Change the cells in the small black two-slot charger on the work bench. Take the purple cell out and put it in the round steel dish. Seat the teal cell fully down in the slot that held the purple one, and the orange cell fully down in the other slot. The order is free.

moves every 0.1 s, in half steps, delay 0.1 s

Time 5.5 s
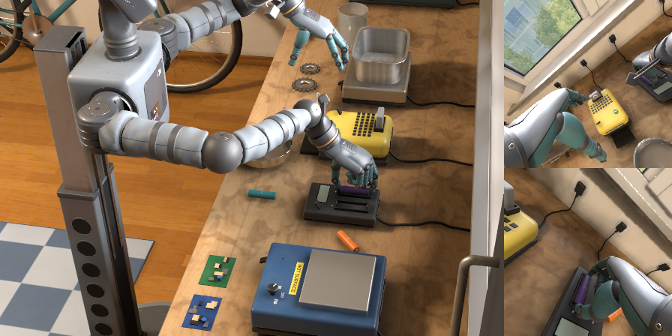C536 R542787627501600500597499477039t515511624i515585625m506544574r490540566l478539559e471729583 L524741685500600500403500522096t515512623i521394624m504394625r487393622l472396602e480727745

Rt502532494i503466494m500500497r500500497l501501497
Rm500500497r500500497
Rt502532493i503467493m500500497r500500497l501500498
Rm500500497r500500497l500500498
Rm500500497r500500497l500500498
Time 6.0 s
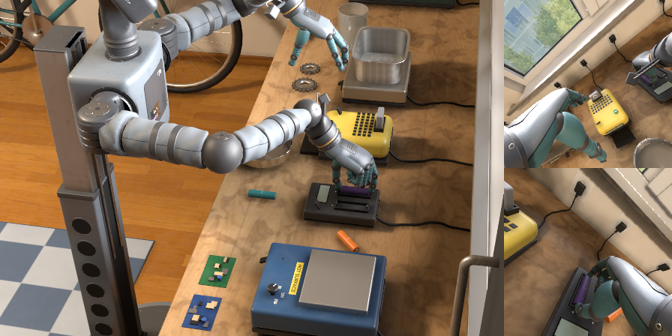C536 R542787627500600500597500477037t515512624i515584625m506544570r490540562l479540556e471729583 L524741685500600500403500522096t515512623i521394624m504394625r487393622l472396602e480727745

hold
R498500500m501500497r500501497l500501498
R498502500
R498506500m500500497r500501498l500501498
R496506499501500496500
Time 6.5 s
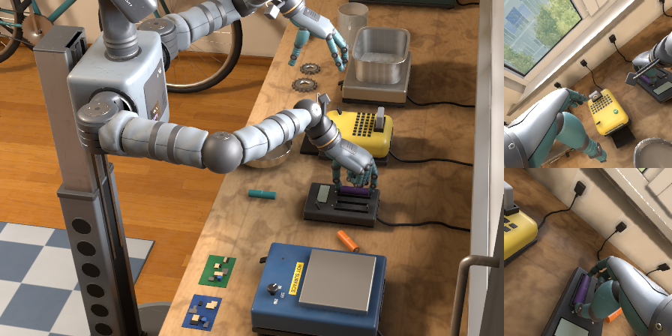C536 R542788627501600500597499477037t515512624i515584625m507544565r490541558l478541553e471729583 L524741685500600500403500522096t515512623i521394624m504394625r487393622l472396602e480727745

R494506499500500492500
R494504501497500487500m500501499r500501499l500501499
R494500501496500483500
R492498500494500480500
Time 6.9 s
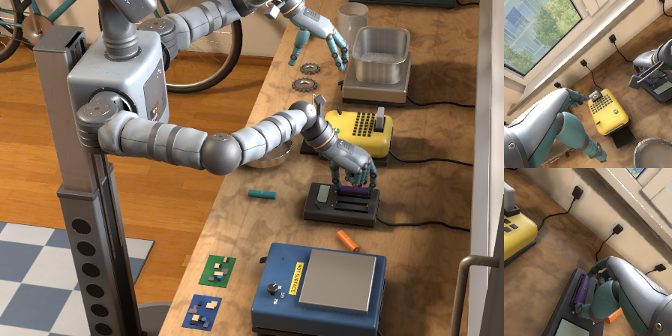C536 R542787627509600498597491476038t515512624i516584625m506544563r490542557l478542551e471729582 L524741686500600500403500522096t515512623i521394624m504394625r487393622l472396602e480727745

R492498498495500478500t504532493r499501499
R492498498497500479500
R492496498497500479500
R494496499495500478500
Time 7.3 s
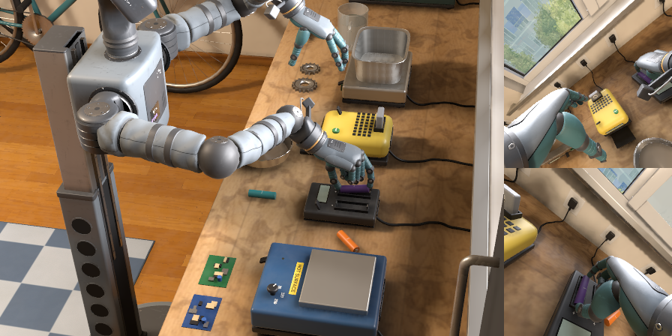C536 R541786628524597495594476477034t516514624i516580625m506545563r489542556l478542551e470730580 L524741685500600500403500522096t515512623i521394624m504394625r487393622l472396602e480727745

R494496499494500480500t502534492i503468492r500501500
R497492497495500485500t502534492i503471492
R498486498498500491500t500517495i501487496
R500472498502500502500t500513496i501489496 L496498499
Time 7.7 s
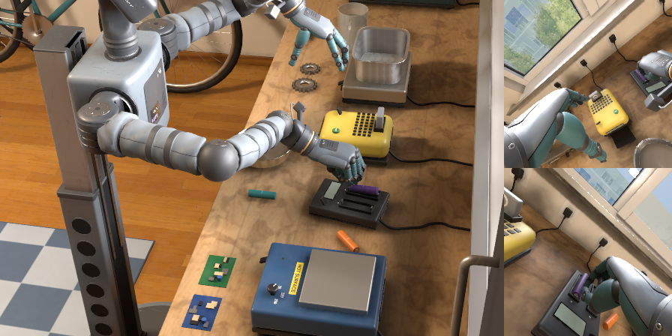C536 R542784627534594492591465478000t517542619i518552620m506545563r490543556l478542551e469730579 L525741685500600500403500522096t515512623i521394624m504394625r487393622l472396602e480727745

R500468498502500509500t498488506i497511506m500499511r500497510l501497508
Rt498491505i498509505
R498496500t498494504i498507504
Rt500502501i500498501r500500503
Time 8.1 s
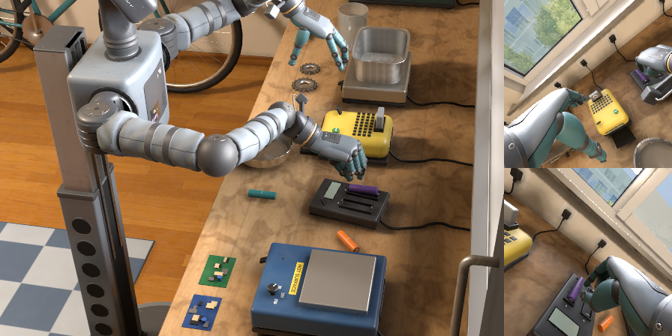C536 R542780627530595493592469478003t515534624i516561625m506543573r490540565l479539559e469728579 L524741686500600500403500522096t515512623i521394624m504394625r487393622l472396602e480727745

Rt500505500
Rt500505500i500495500
Rt500504500i501495500
Rt500496500i500501500
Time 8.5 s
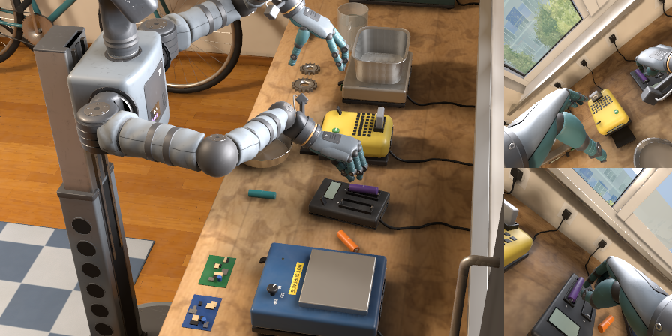C536 R542780627530595493592469478000t515540624i516556626m506544574r490540566l479539559e469728579 L524741686500600500403500522096t515512623i521394624m504394625r487393622l472396602e480727745

Rt500489500i499509500
R498498498502502502500t500483500i499515500
R500498498503504505500t500481500i499518500
R502498498503504507500t500481500i499519500
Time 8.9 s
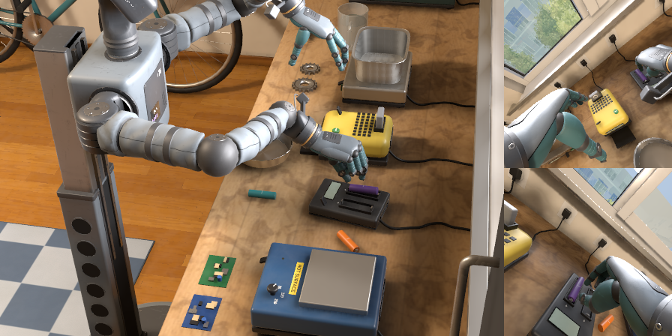C536 R542780627528596493593471476016t515525624i515569626m506544574r490540566l479539559e470727579 L524741686500600500403500522096t515512623i521394624m504394625r487393622l472396602e480727745

R504498499503504507500t500481500i500519500
R504498499503504507500t500483500i500517500
R504498499502504509500
R505498497502506509500
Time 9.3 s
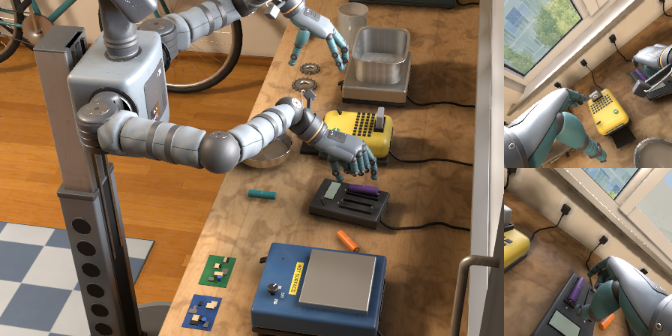C536 R543780627522597494593477473048t515504625i515590626m506544574r490540566l479539559e471727582 L524741686500600500403500522096t515512623i521394624m504394625r487393622l472396602e480727745

R503498497503506507500
R502498498503504507500
R502498498503504507500
R504498499503504507500
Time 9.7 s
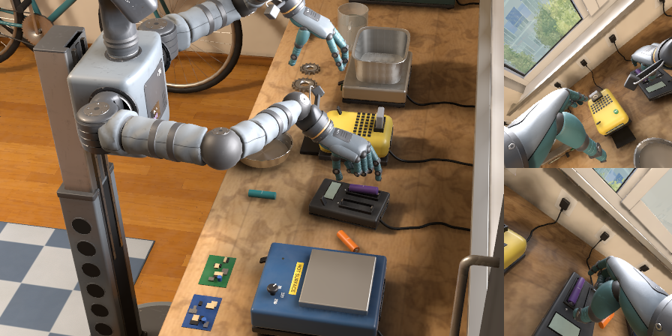C536 R544780627517598495594483469051t515502624i515591626m506544574r490540566l479539559e471727583 L524741686500600500403500522096t515512623i521394624m504394625r487393622l472396602e480727745

R504498499503504507500
R502498498503504507500
R503498497502506509500
R503498497502506509500
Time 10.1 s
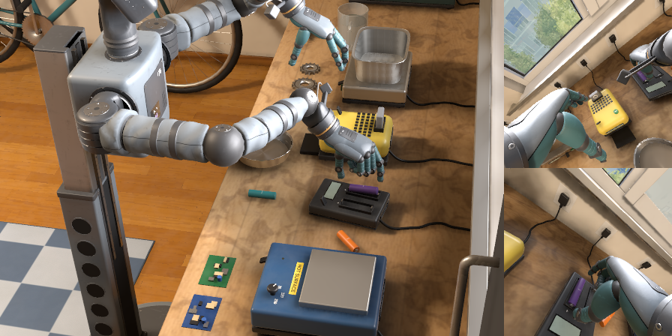C536 R546780627510599497593490465051t515502624i515591626m506544574r490540566l479539559e472726586 L524741686500600500403500522096t515512623i521394624m504394625r487393622l472396602e480727745

R502498498503504507500
R502498498503504507500
R502500498
R500500498502502502500
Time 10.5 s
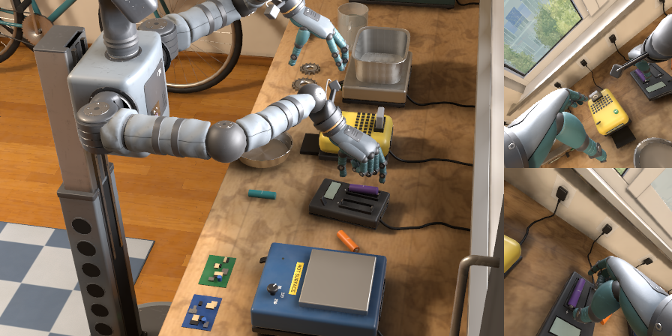C536 R547780627505600498592495462051t515502624i515591626m506544574r490540566l479539559e473726589 L524741686500600500403500522096t515512623i521394624m504394625r487393622l472396602e480727745

hold
hold
hold
R498504498
R498512498
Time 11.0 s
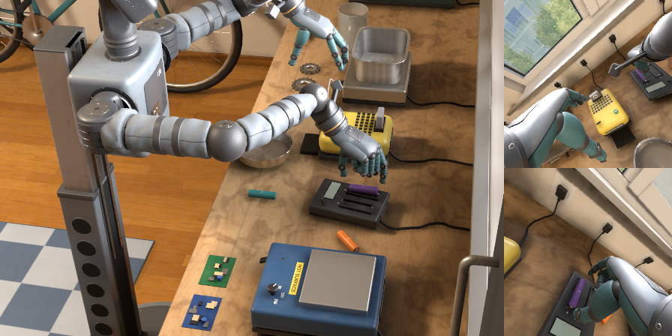C536 R547780627504600499592496462051t515502624i515591626m506544574r490540566l479539559e473726589 L524741686500600500403500522096t515512623i521394624m504394625r487393622l472396602e480727745

R498520500498498500500
R496524499t500502500i500499500
R497524497t500505500i500497500
R497518497t501517500i501485500m500500498r500500498l500500499
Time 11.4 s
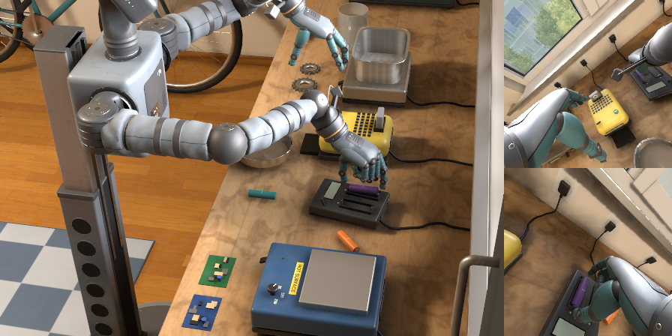C536 R547785627504600498593495463048t515504624i515590626m506544574r490540566l479539559e474729589 L525741686500600500403500522096t515512623i521394624m504394625r487393622l472396602e480727745

R498510498t500501500i500501500m500500501r501500500l500500501
R496506499i500502500m500500501r500500501
Rt500494500i500505499m500500501r500500501
Rt500497500i500501499
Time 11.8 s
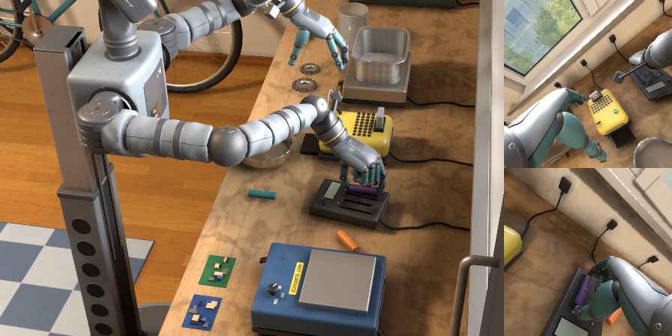C536 R547787627504600498593495463046t515505624i515589626m506544574r490540566l478539560e474730590 L524741686500600500403500522096t515512623i521394624m504394625r487393622l472396602e480727745

Rt500502500
Rt500509500i500494500
Rt500511500i500488500
R498498498t500511500i500488500
Rt500507500m500500499r500500499l501500499
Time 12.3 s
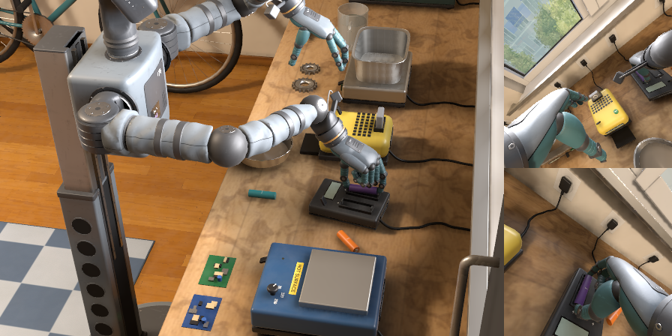C536 R547787627504600498593495463040t515509625i515585625m506544574r490540566l478539560e474730590 L524741686500600500403500522096t515512623i521394624m504394625r487393622l472396602e480727745

Rt501522497i502478497m500500497r500500497l501500497
Rt503537492i504465492
Rt503537492i504464492m500500497r500500497
Rt503539490i504462490m500500497r500500497l501500497
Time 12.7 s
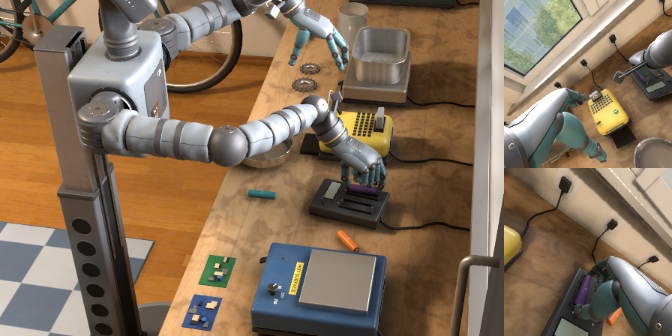C536 R547787627504600498593495462038t515511625i516583625m506544572r490540563l479539557e474730590 L524741686500600500403500522096t515512623i521394624m504394625r487393622l472396602e480727745

Rm500500497
Rm500500497r500500497
Rm500500497r500500497l500500498
hold
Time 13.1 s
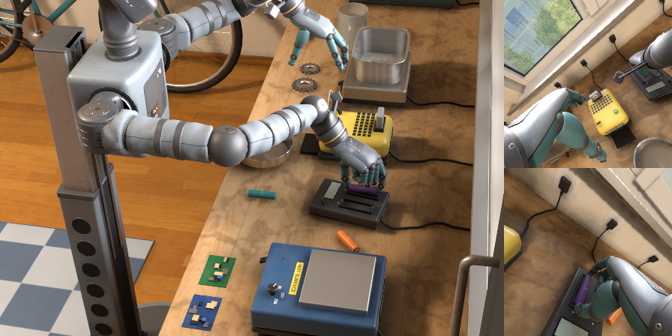C536 R547787627504600498592495462038t515511624i517583625m506544568r490540560l479539555e474730590 L524741686500600500403500522096t515512623i521394624m504394625r487393622l472396602e480727745

Rm500500497r500501497l500500498
hold
R496502499500500498500m500500497l500501498
R496504499
R494504499497500493500t504538491m500501498r499501499
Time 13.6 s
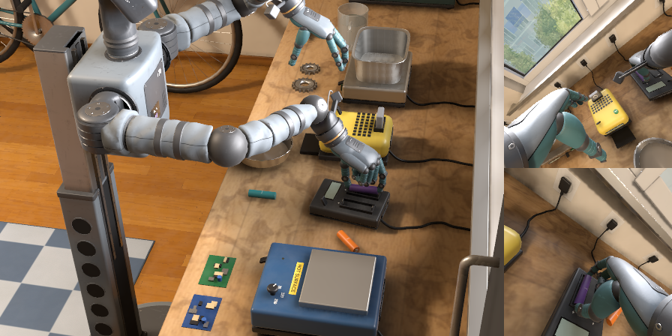C536 R547787627505600498592495462038t515511624i517583625m506544564r490541557l479540552e474730590 L524741686500600500403500522096t515512623i521394624m504394625r487393622l472396602e480727745

R494504499496500489500
R494502499495498487500r500502499l500501499
R494500501493500484500
R492498500491500484500
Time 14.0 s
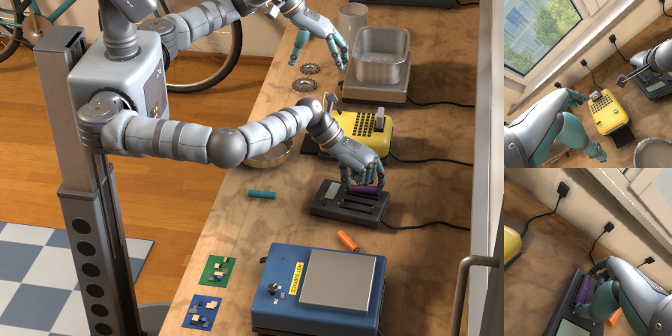C536 R547787627513599495592486463038t515511624i517583625m506545563r490542556l478541551e473730588 L524741686500600500403500522096t515512623i521394624m504394625r487393622l472396602e480727745

R492498500492500482500
R494498501494500482500
R494496501493500484500
R494492499495500487500
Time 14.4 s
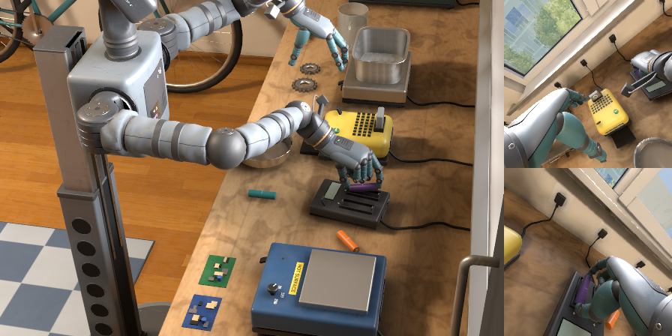C536 R547786627523597490590475464038t515511624i517583625m506545563r490543556l478541551e473730588 L524741686500600500403500522096t515512623i521394624m504394625r487393622l472396602e480727745

R496484499498500491500
R501470496500500500500t505538490l500501500
R503458497504500509500
R503462495507500516500
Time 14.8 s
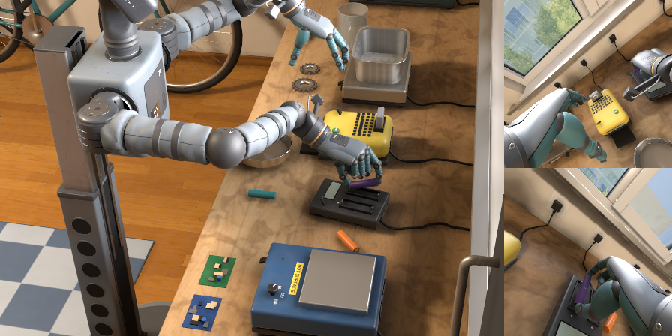C536 R547782627529595488588469465038t515511624i517583625m506545563r490543556l478541551e473728587 L525741686500600500403500522096t515512623i521394624m504394625r487393622l472396602e480727745

R503468497507500516500
R500482498
hold
hold
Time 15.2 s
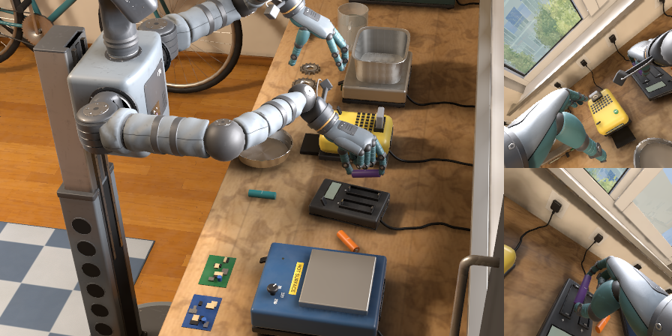C536 R548776627519598492591479463038t517511624i517583625m506545563r490543556l478542551e473724587 L524741686500600500403500522096t515512623i521394624m504394625r487393622l472396602e480727745

hold
hold
R496500499
hold
R496500499
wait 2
R485498501502498502500
R470496508502494502500
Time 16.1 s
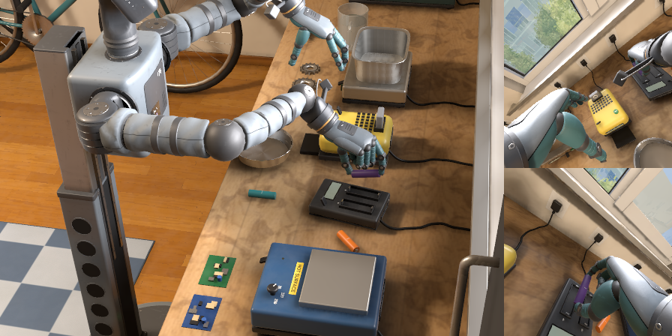C536 R546776627518598492591480464038t517511624i517583625m506545563r490543556l478542551e472724587 L525741686500600500403500522096t515512623i521394624m504394625r487393622l472396602e480727745

R447492519501490504500
R428492529503486507500
R415494540502484509500
R409498549502482509500
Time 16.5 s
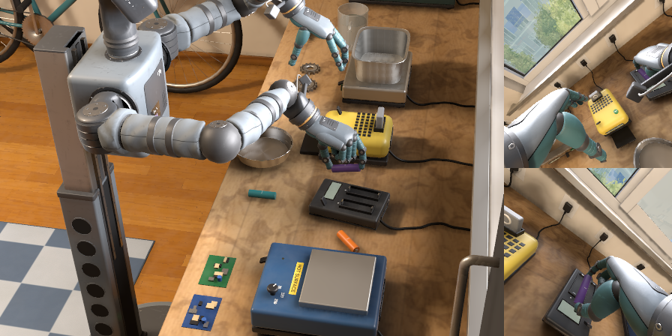C536 R535775632516599495594484471038t517511624i517584625m506545563r490543556l478542551e471722583 L524741686500600500403500522096t515512623i521394624m504394625r487393622l472396602e480727745

R409500557504480511500
R414500563504480511500t505538491
R417500567502482511500
R421502570500482510500
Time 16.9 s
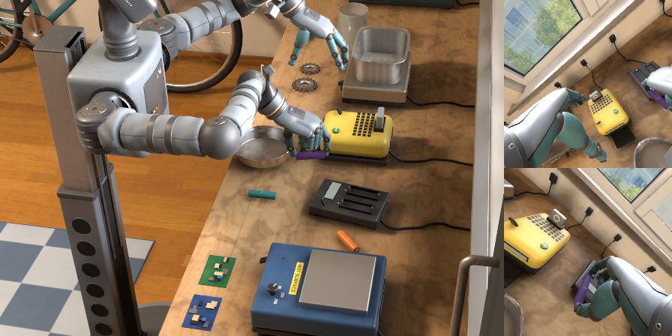C536 R515775646509600499598491485038t518511624i517583625m506545563r490543556l478542551e471721584 L524741686500600500403500522096t515512623i521394624m504394625r487393622l472396602e480727745

R426504576500480510500
R429506578502480511500
R435512580502482511500t501538490i502462490
R445520580500482510500e513524569
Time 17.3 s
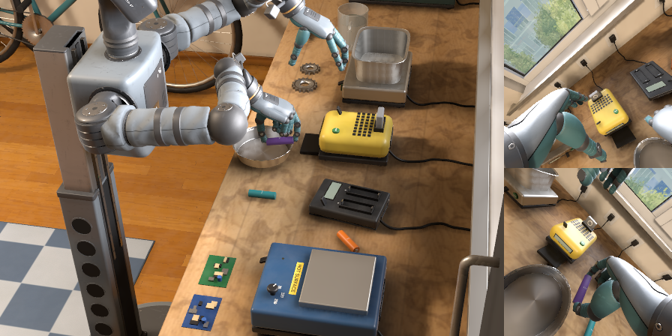C536 R498777666501600500600499501038t519511624i517583625m506545563r490543556l478542551e475721598 L524741686500600500403500522096t515512623i521394624m504394625r487393622l472396602e480727745

R458532568500484510500e510544556
R472542551500486508500e507554543
R486546528e501558521
R493548511502496500500e498556508
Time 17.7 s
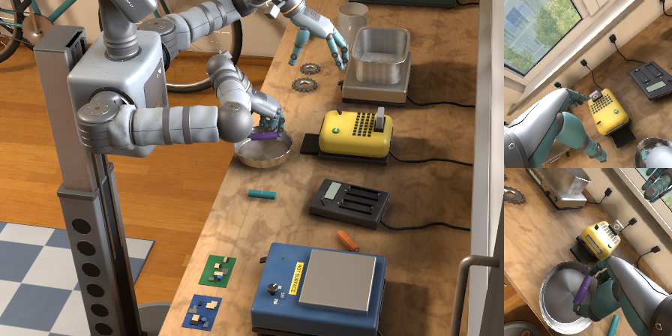C536 R491786678495600499599505511038t519511624i515583625m506545563r490543556l478542551e476731608 L525741686500600500403500522096t515512623i521394624m504394625r487393622l472396602e480727745

R496542501e496554499
R498530498t500538491e494548499
R498518498e494536499
R498510500t499529495i502471495e496524499
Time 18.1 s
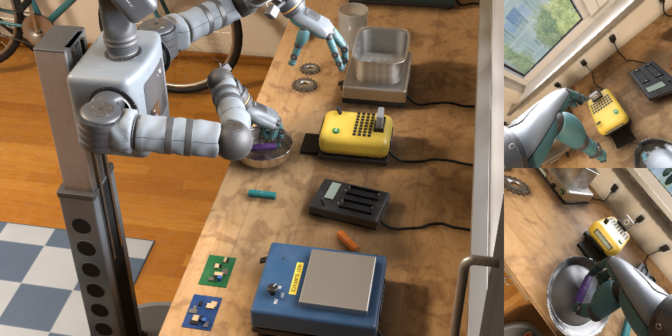C536 R491793678495600499599505512038t518511624i515583625m506545563r490543556l478542551e476740608 L525741686500600500403500522096t515512623i521394624m504394625r487393622l472396602e480727744

Rt501510499i501490499e498512500
Rt501500500i500501500
Rt502499500i501501500
Rt501498500i500501500
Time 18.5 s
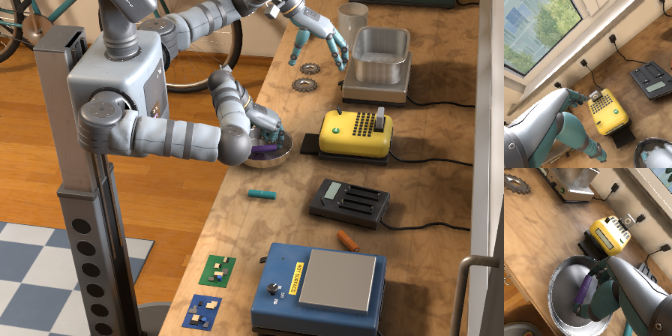C536 R491794678495600499599505512041t518509624i515586625m506545563r490543556l478542551e475743608 L524741686500600500403500522096t515512623i521394624m504394625r487393622l472396602e480727744

Rt501498500i500501500
Rt500494499i500505500m500499502r500499502l500499501
Rt498493499i500508500m500499506r500497503
Rt497496500i500505500m500498507r500498506l501498505
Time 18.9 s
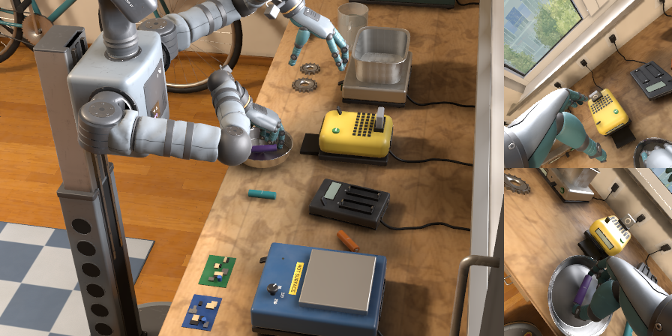C536 R491794678495600499599505512048t518504624i515590625m506544565r490542557l478541551e475743608 L524741686500600500403500522096t515512623i521394624m504394625r487393622l472396602e480727744

Rt497500500i500500501m500499507r500499504l501499503
Ri500497500m500500506r500500503l501498506
Rt499502500i500497500r500500502
Rm500501503l500499504
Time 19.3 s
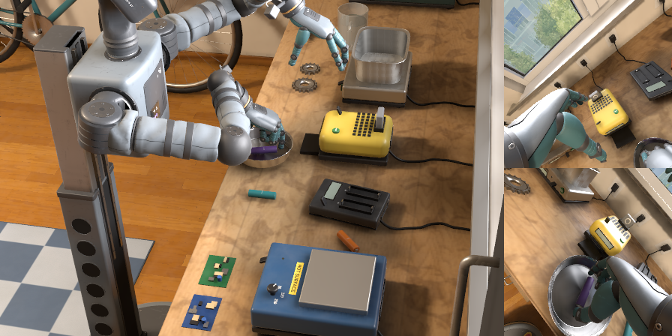C536 R491794678495600499599505512048t515504624i515590625m506543573r490540562l479539557e475743608 L524741686500600500403500522096t515512623i521394624m504394625r487393622l472396602e480727744

Rr500500502
Rm500500501r500500502
hold
Rr500500502
R497494497
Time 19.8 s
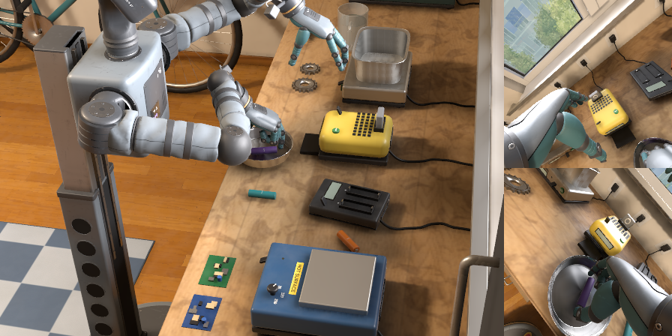C536 R491794678495600499599505512047t515504624i515589625m506544574r490540565l478539559e475743608 L524741686500600500403500522096t515512623i521394624m504394625r487393622l472396602e480727744

R497486497
R498472498
R497458495t499499500i500501500
R497444485500504500500
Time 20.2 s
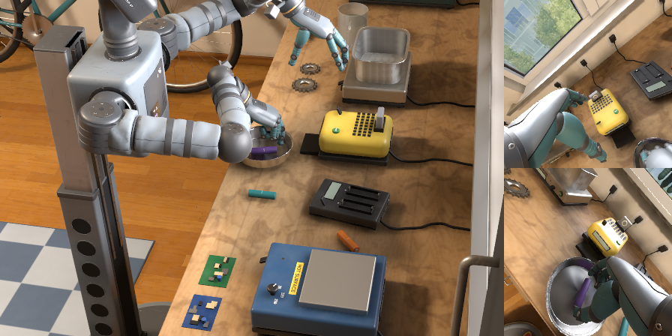C536 R491788678495600499599505512047t515504624i515589625m506544574r490540566l478539559e476740608 L524741686500600500403500522096t515512623i521394624m504394625r487393622l472396602e480727744

R497442469500510498500e505446479
R497452442500514498500t500499500i500501500e502430455
R494468419498518498500e494448437
R493484402498522498500
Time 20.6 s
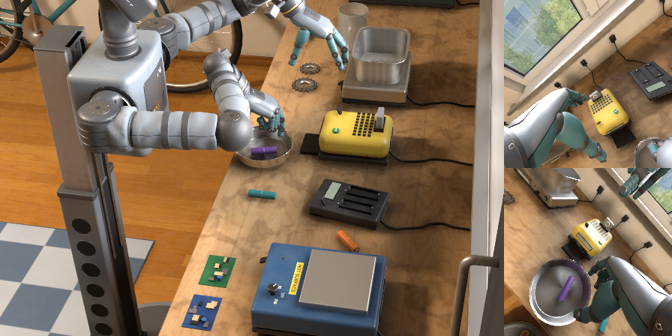C536 R491778666497600500600503502049t515503624i515590625m506544574r490540566l478539559e476728598 L524741686500600500402500522096t515512623i521394624m504394625r487393622l472396602e480728744

R495496396501522496500
R496510401501522496500
R495524411498520498500
R495530431498516498500
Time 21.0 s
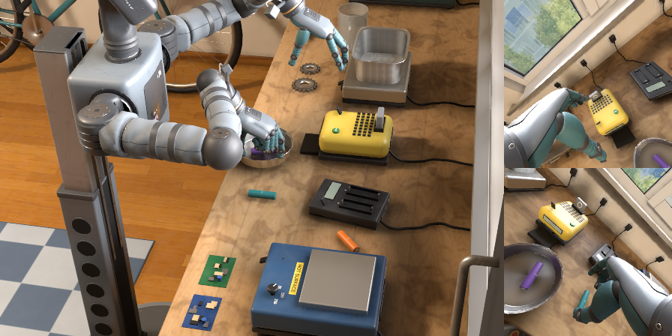C536 R490779644499600501599501485049t515503624i515591625m506544574r490540566l478539559e470729581 L524741685500600500403500522096t515512623i521394624m504394625r487393622l472396602e480728744

R494534452498514498500
R497528475498510500500
R498518491
hold
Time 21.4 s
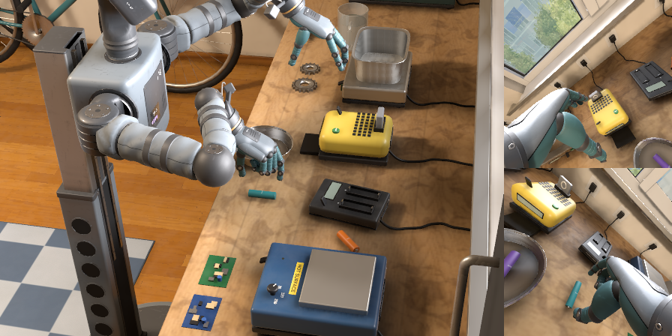C536 R490785638500600500598500478049t515503624i515591625m506544574r490540566l478539559e468732576 L524741686500600500403500522096t515512623i521394624m504394625r487393622l472396602e480728744

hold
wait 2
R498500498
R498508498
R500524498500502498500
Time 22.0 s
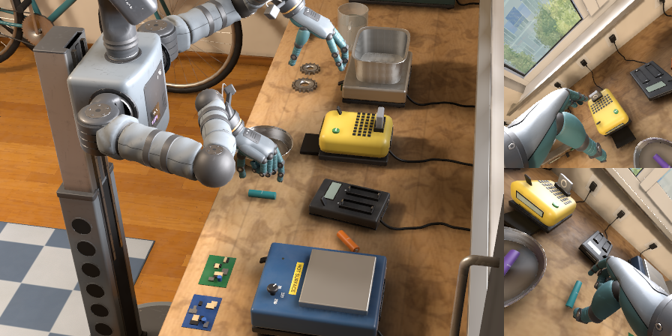C536 R490786638500600500598500478049t515503624i515591625m506544574r490540566l478539559e468732576 L524741686500600500403500522096t515512623i521394624m504394625r487393622l472396602e480728744

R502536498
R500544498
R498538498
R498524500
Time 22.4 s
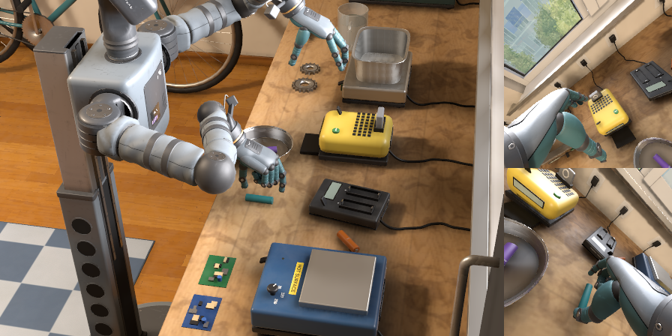C536 R491795638501600500597499477049t515503624i515591625m506544574r490540566l478539559e468737577 L525741686500600500403500522096t515512623i521394624m504394625r487393622l472396602e480728744

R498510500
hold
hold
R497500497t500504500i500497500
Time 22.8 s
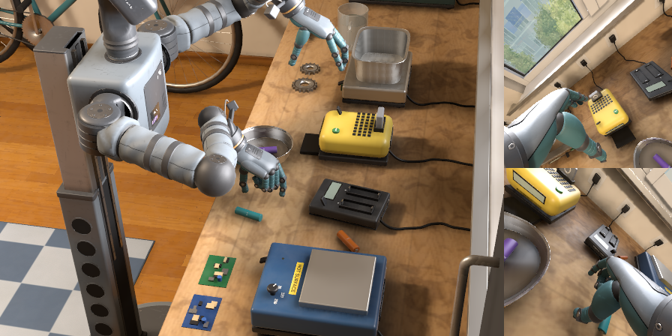C536 R491796638501600500597499477049t515503624i515591625m506544574r490540566l478539559e468738577 L524741686500600500403500522096t515512623i521394624m504394625r487393622l472396602e480728744

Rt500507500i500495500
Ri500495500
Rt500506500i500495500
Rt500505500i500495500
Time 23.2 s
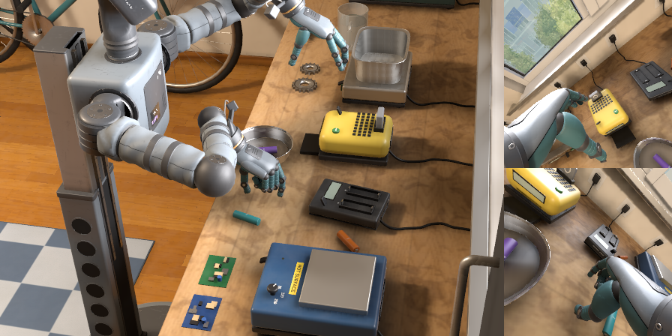C536 R491796638501600500597499478040t515510624i515585625m506544574r490540566l478539559e468738577 L524741686500600500403500522096t515512623i521394624m504394625r487393622l472396602e480728744

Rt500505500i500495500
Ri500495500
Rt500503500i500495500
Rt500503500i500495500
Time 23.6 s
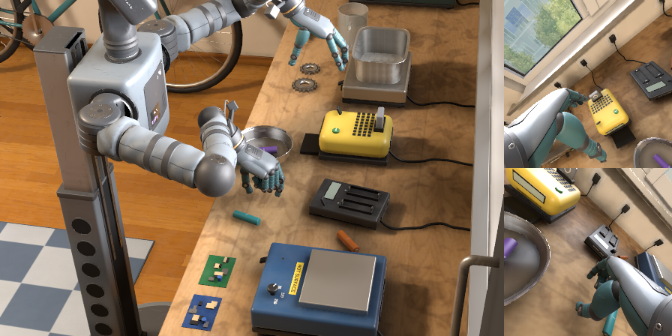C536 R491796637501600500597499477033t515514624i515580625m506544574r490540566l478539559e468738577 L524741686500600500403500522096t515512623i521394624m504394625r487393622l472396602e480728744

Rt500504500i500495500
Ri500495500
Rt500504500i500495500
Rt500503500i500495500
